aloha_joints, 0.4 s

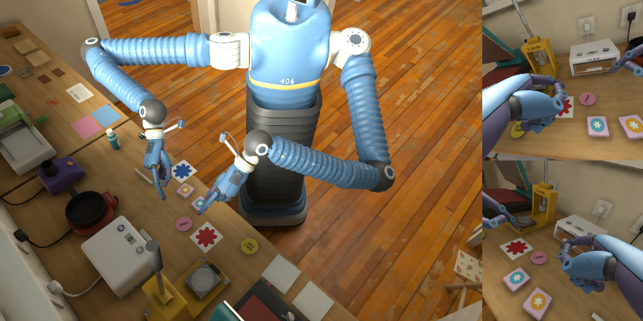R joints 112 96 -102 138 58 -57 88, 549 -423 95, 28 42 -87, 89 -45 7, 0, tips 35 90 107, 30 119 142, 6 30 68, -9 29 62. L joints 73 8 -63 108 44 -80 76, 615 -285 103, -11 -46 -88, -95 32 -4, 0, tips 34 -90 106, 30 -119 142, 6 -31 68, -9 -29 62. Torso joints 291. Camera 1165 -194 1008, -61 0 -80, 1 100 -1
[1.268, 0.140, -1.093, 1.888, 0.774, -1.403, 1.325, 0.00, 0.034, -0.090, 0.106, 0.030, -0.119, 0.142, 0.006, -0.031, 0.068, -0.009, -0.029, 0.062, 1.948, 1.670, -1.780, 2.408, 1.009, -0.987, 1.534, 0.00, 0.035, 0.090, 0.107, 0.030, 0.119, 0.142, 0.006, 0.030, 0.068, -0.009, 0.029, 0.062, 0.291]

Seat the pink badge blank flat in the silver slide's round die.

[1.236, 0.128, -1.125, 1.866, 0.723, -1.367, 1.322, 0.00, 0.034, -0.090, 0.106, 0.030, -0.118, 0.142, 0.006, -0.031, 0.068, -0.009, -0.029, 0.061, 1.911, 1.596, -1.804, 2.380, 0.949, -0.997, 1.602, 0.00, 0.035, 0.090, 0.107, 0.030, 0.119, 0.142, 0.006, 0.030, 0.067, -0.009, 0.029, 0.061, 0.291]
